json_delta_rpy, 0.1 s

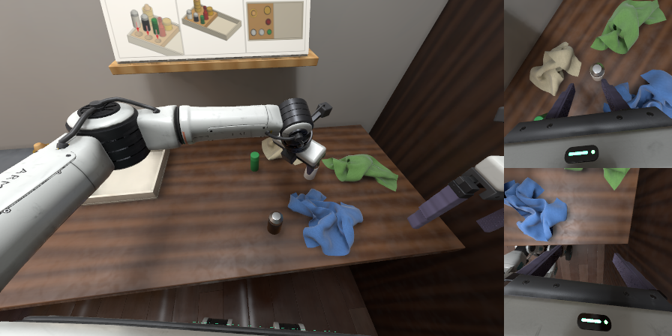R 328 -388 958, 0 -1 -100, 0 -100 1, 128. L 549 -129 879, 39 -27 -88, -66 -75 -7, 66. Base. Head 3 49. Camera 148 4 1305, 66 3 -75, 5 -100 0

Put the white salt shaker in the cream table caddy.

{"left": {"position": {"x": 3.2, "y": -9.8, "z": -4.9}, "rotation": {"roll": 0.0, "pitch": 0.0, "yaw": -0.3}}}
